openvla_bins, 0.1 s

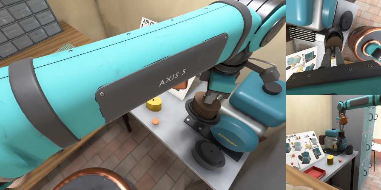R 198 5 424, 9 59 80, -32 78 -54, 14. Camera 1363, -8 -59 -80

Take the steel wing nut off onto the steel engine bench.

128 127 127 127 126 125 15
